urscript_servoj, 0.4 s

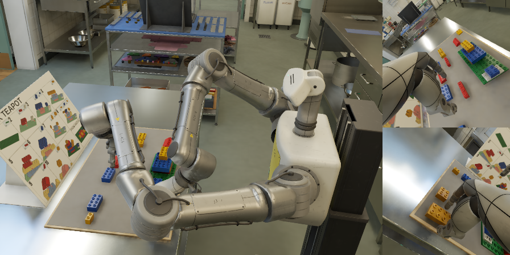R joints 130 10 -100 93 -92 63 -75, 458 216 880, -1 -1 -100, 99 12 -1, 27, tips 14 20 134, 16 79 135, 7 47 81, -11 43 72. L joints 85 53 -52 94 114 -77 -26, 645 94 996, 0 0 -100, -4 100 0, 45, tips 12 -9 134, 16 -92 135, 7 -47 80, -11 -43 71. Torso joints 547. Base. Camera 241 1046 1702, 14 -85 -50, -98 -18 3
servoj([2.2723, 0.1816, -1.7406, 1.6163, -1.6079, 1.0951, -1.3050]) # right
rq_move(189) # right
set_thumb([0.014, 0.020, 0.134]) # right
set_index([0.016, 0.079, 0.135]) # right
set_middle([0.007, 0.047, 0.081]) # right
set_ring([-0.011, 0.043, 0.072]) # right
servoj([1.4763, 0.9206, -0.9087, 1.6432, 1.9843, -1.3423, -0.4485]) # left
rq_move(144) # left
set_thumb([0.012, -0.009, 0.134]) # left
set_index([0.016, -0.092, 0.135]) # left
set_middle([0.007, -0.047, 0.080]) # left
set_ring([-0.011, -0.043, 0.071]) # left
set_torso([0.547])
set_base([0.000, 0.000, 0.0000])

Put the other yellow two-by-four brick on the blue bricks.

servoj([2.2717, 0.1780, -1.7417, 1.6156, -1.6110, 1.0949, -1.3008]) # right
rq_move(218) # right
set_thumb([0.014, 0.025, 0.133]) # right
set_index([0.017, 0.069, 0.135]) # right
set_middle([0.007, 0.047, 0.079]) # right
servoj([1.3989, 0.8660, -0.9910, 1.7169, 1.8751, -1.2000, -0.4139]) # left
rq_move(145) # left
set_torso([0.546])
set_base([0.000, 0.000, 0.0004])
